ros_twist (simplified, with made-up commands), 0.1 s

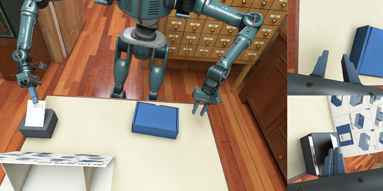R 614 -357 141, 66 51 -55, 59 11 80, 0. L 475 369 120, 26 -9 -96, 6 -99 10, 29. Base. Camera 1065 164 809, -67 -7 -74, -19 98 8

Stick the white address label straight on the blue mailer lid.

right_twist: {linear: {x: 0.061, y: 0.010, z: 0.090}, angular: {x: -0.07, y: 0.39, z: -0.03}}
right_gripper: {position: 0.000}
left_twist: {linear: {x: 0.000, y: 0.000, z: 0.000}, angular: {x: 0.00, y: 0.00, z: 0.00}}
left_gripper: {position: 0.029}
cmd_vel: {linear: {x: 0.000, y: 0.000}, angular: {z: 0.00}}
